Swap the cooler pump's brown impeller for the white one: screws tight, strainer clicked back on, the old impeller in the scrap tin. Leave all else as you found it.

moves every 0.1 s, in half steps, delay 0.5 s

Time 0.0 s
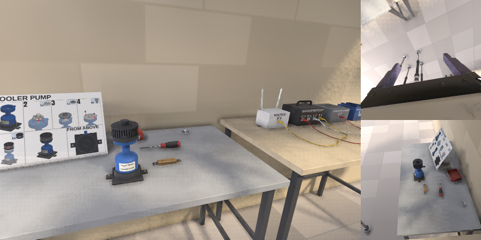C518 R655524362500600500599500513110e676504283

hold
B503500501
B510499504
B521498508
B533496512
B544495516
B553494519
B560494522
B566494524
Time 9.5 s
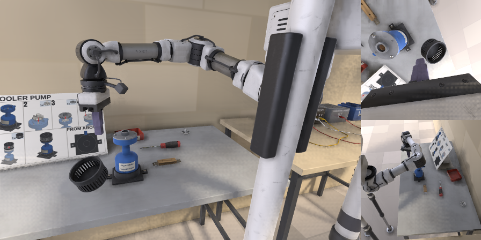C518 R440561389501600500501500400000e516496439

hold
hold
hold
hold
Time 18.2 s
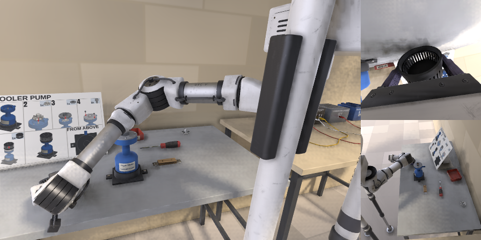C518 R408601384452546574416499446091e482528403

hold
hold
hold
hold
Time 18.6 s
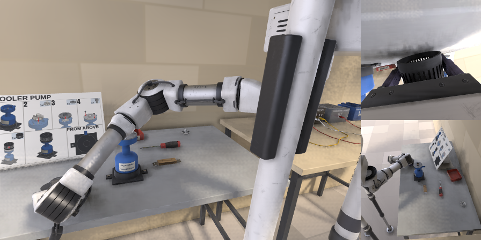C518 R410605381452546574416500446090e482530401

R501506497
R502510495
R503514492
R503512494497500499519
R503508494
hold
R500500500
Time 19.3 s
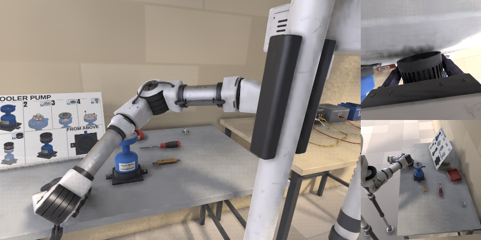C518 R410605381452546574416500446091e482531401

hold
hold
hold
R503482494502500499500
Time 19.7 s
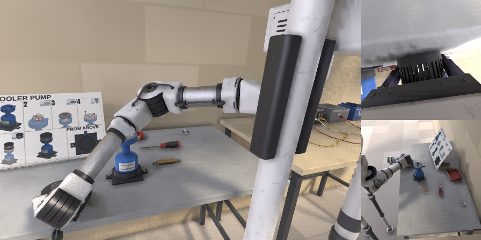C518 R410607380452547574416500446099e481532400

R509464486
R512450480e497464499
R515444481500502500500e492444493
R521430489494508497500e496432502
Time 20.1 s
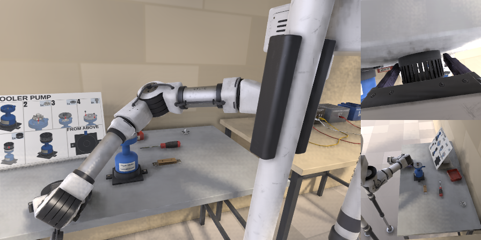C518 R410607380452547574416499446110e482532400

R532422501486516491460
R541418526476530488460e520428542
R547434543465540485460e526424545
R546444553458546484500e535428554
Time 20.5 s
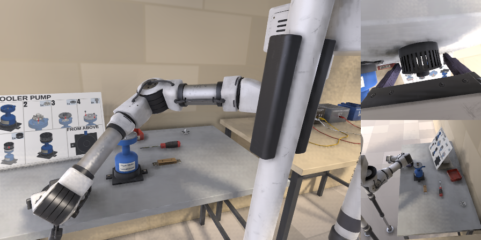C518 R412601378452547574416500446110e481528400

R545454551453548484500e543458563
R541458548451550488460
R539458545449552493460
R537458544447554498460
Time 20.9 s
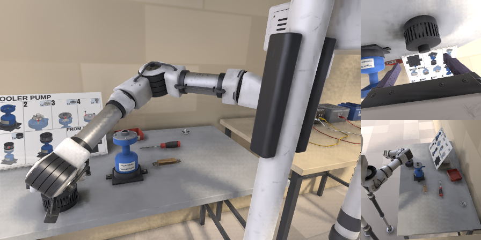C518 R418587378462556574411500455110e482515404

R538456546446556501460
R540456554445556507460
R543456563446556513472
R545468573454548515500
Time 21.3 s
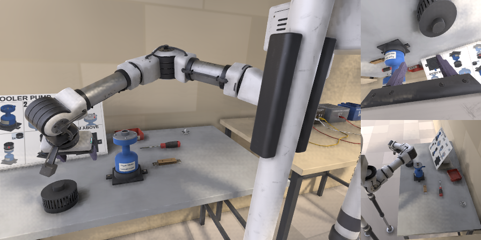C518 R427576387490579560401499485070e491505416

R545480576466536513500
R534498561480522508500
R522508542490510503500
R510510519
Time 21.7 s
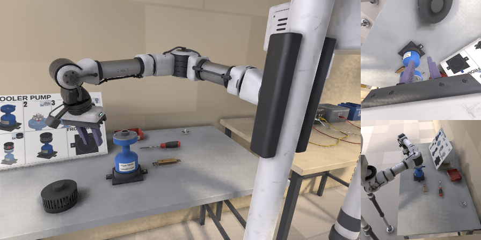C518 R435567397506596527403499524026e505506432

R505506509500500500500
hold
hold
hold
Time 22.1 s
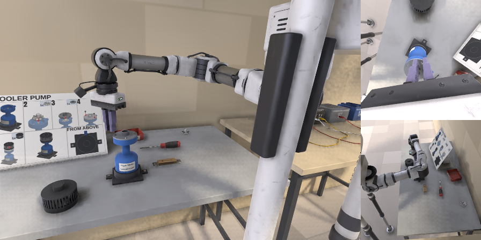C518 R443563411500600501413499549012e525511447

R500504500500514500500
R500508500500528500500
R500510500500534500500e497508499
R500512500500532500500e497508499
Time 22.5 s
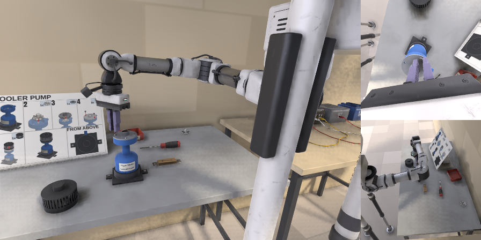C518 R445564414500600500413500550012e528512448

R500514500500522500500e497508499
R501514502e501510502
R500512500e501510502
R500508500500498500488
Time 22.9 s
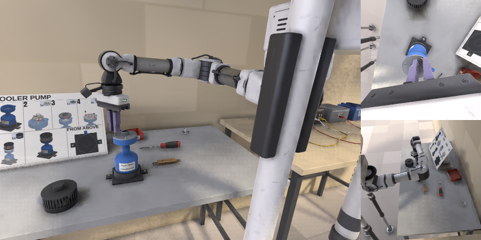C518 R445565414500600500418500557012e528512448

hold
hold
hold
hold
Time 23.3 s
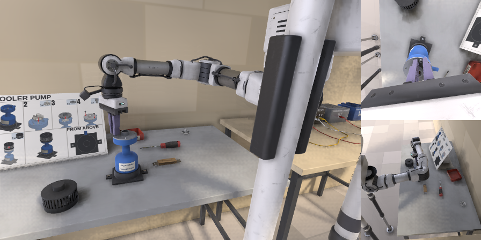C518 R445567414500600500428500570012e528514448

hold
R500500500500494500500
R500500500500454500500
R500500500500408500500
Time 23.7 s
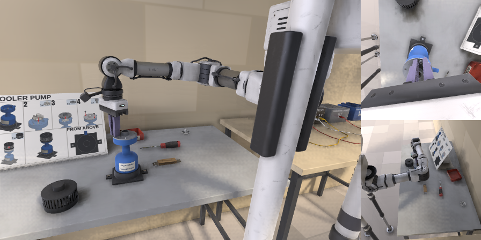C518 R445569414500600500428500569012e528515448

R500500500500382500500
R500500500500376500500
R500500500500376500500
R500500500500376500500
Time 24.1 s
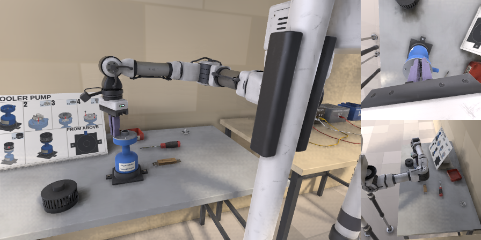C518 R445568414500600500427500568007e528515448

R500500500500376500500e497510499
R500500500500376500500
R500500500501376502500
R500500500499376503500
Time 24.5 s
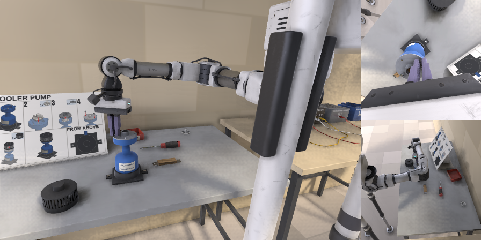C518 R445568414500600500400500503007e528515448

R500500500498376501500
R500500500500378500500
R500500500500378500500
R500500500500376500500
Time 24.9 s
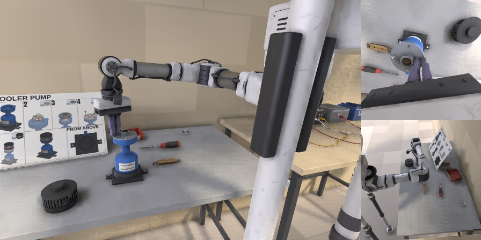C518 R445568414500600500433500426007e527516448

R500500500500376500500e497510499
R500500500500376500500
R500500500500376500500
R500500500500376500500
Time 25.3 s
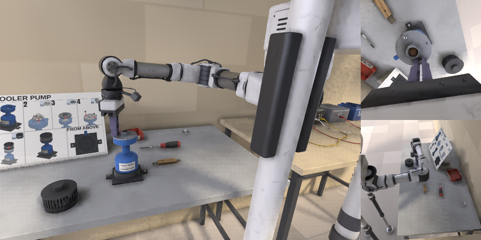C518 R445568414500600500512500401007e528516448

R500500500500376500500
R500500500500376500500
R500500500500376500500
R500500500500376500500
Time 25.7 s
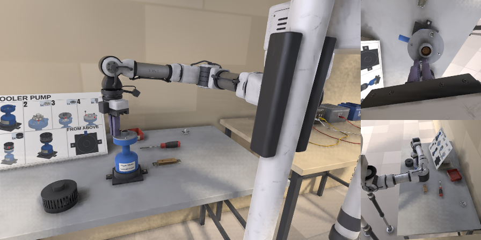C518 R445568414500600500583500444007e527518448

R500500500500376500500e500508500
R500500500500378500500
R500500500500378500500
R500500500500382500515
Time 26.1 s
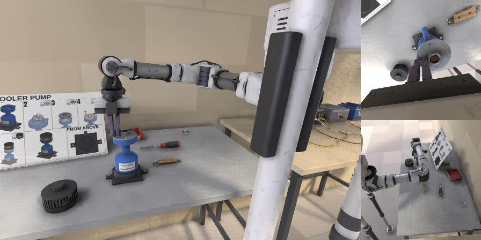C518 R445568414500600500596500526007e527517448

R500500500500416500504
R500500500500454500500
hold
R500500500500494500500
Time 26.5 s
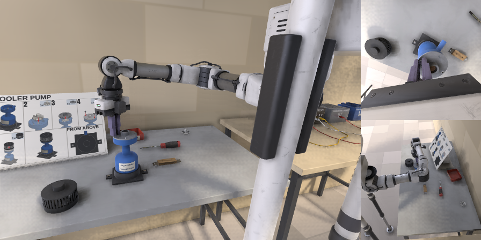C518 R445568414500600500543500590007e527518448

hold
hold
hold
hold
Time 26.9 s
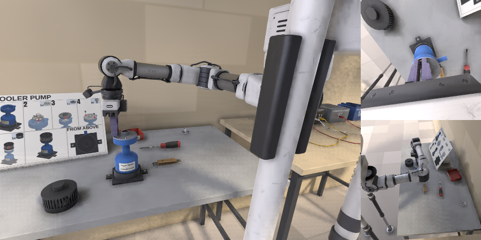C518 R445568414500600500485500599011e527518448

R500500500500550500500
R500500500500598500500
R500500500500624500500e497504499
R500500500500624500500
R500502500500624500500
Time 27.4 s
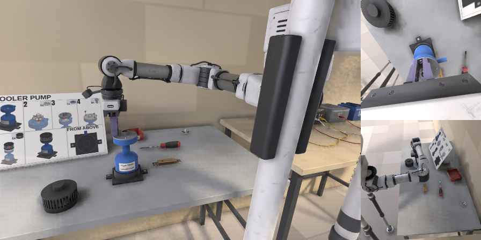C518 R445568414500600500482500598011e527518448

R500502500500626500500
R500500500500626500500
R500500500500626500500
R500500500500624500500e500502500
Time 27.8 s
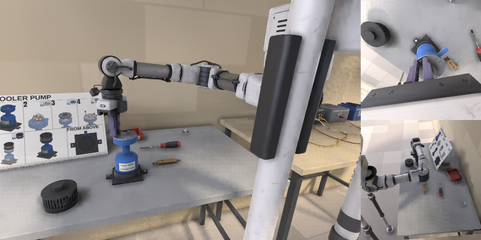C518 R445568414500600500534500594011e527518448

R500500500500624500500
R500500500500626500500
R500498500500626500500
R500500500500626500500e500500500
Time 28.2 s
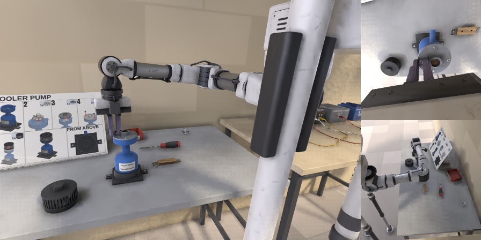C518 R445568414500600500594500534011e527518448

R500500500500624500500
R500500500500624500500
R500500500500626500500
R500500500500626500500e500500500
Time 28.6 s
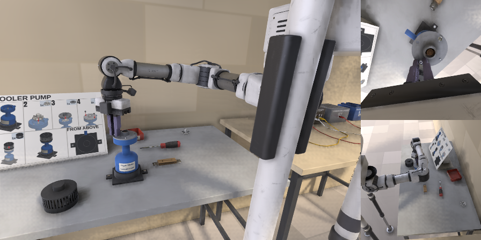C518 R445568414500600500587500451011e527517448

R500500500500626500500
R500500500500624500500
R500500500500624500500
R500500500500626500500e500496500
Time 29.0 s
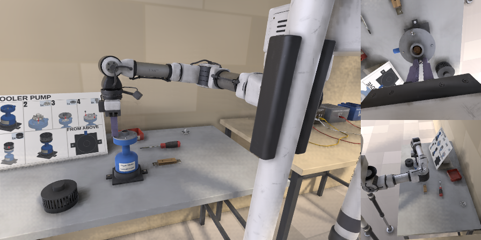C518 R445568414500600500519500402011e527517448

R501500502500626500500
R500500500500626500500
R500500500499624498500e500500500
R500500500499624498500
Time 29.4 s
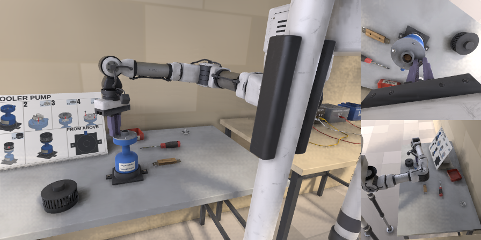C518 R445568414500600500437500423011e528516448

R500500500499618498495
R500500500500578500500
R500500500500532500500
hold
